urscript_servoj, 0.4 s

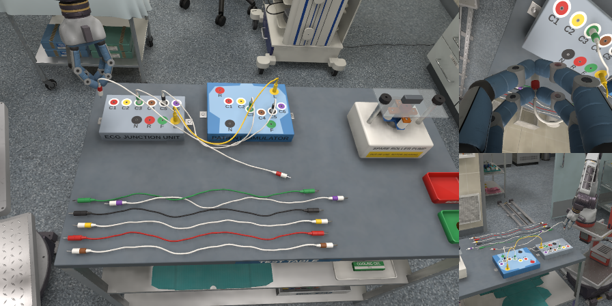R joints -24 11 124 -22 58 24, 646 81 176, -3 -36 -93, 97 23 -12, 0, tips 18 -6 146, 18 5 146, -18 8 147, -18 -9 147. Torso joints 417. Base. Camera 705 -570 767, 25 49 -84, 93 -35 8
servoj([-0.4275, 0.1865, 2.1655, -0.3772, 1.0113, 0.4139])
rq_move(255)
set_thumb([0.018, -0.006, 0.146])
set_index([0.018, 0.005, 0.146])
set_middle([-0.018, 0.008, 0.147])
set_ring([-0.018, -0.009, 0.147])
set_torso([0.417])
set_base([0.000, 0.000, 0.0000])

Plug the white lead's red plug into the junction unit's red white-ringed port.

servoj([-0.5490, 0.2800, 2.1470, -0.4452, 0.9036, 0.7562])
set_thumb([0.018, 0.003, 0.142])
set_index([0.018, -0.008, 0.140])
set_middle([-0.018, -0.006, 0.140])
set_ring([-0.018, 0.006, 0.140])
